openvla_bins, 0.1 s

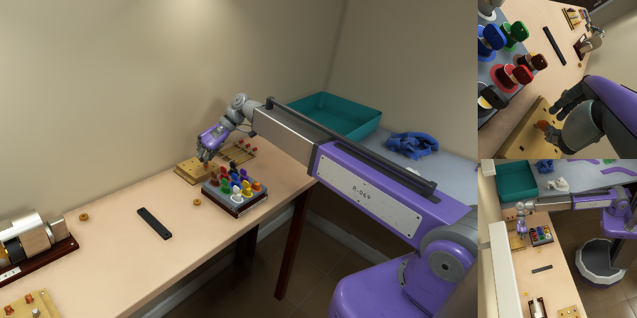R -113 1 1110, -33 66 67, -64 37 -68, 16, tips 15 32 122, 23 64 123, 6 63 123, -8 30 77, -18 32 69. Base. Camera 684, 8 -84 -54

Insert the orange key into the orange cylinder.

128 128 128 128 128 128 44 128 128 128 128 128 128 128 128 128 128 128 128 128 128 128 128 128 128
